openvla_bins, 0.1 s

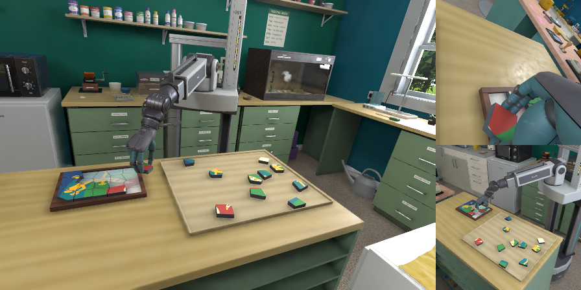R -259 75 846, -9 92 39, -36 34 -87, 42, tips 16 17 122, 24 72 123, 7 74 123, -8 29 64, -17 31 56. Base. Camera 490, 9 -92 -38

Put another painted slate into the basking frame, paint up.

120 129 125 129 114 123 73 128 128 128 128 128 128 128 128 128 128 128 128 128 128 128 128 128 128
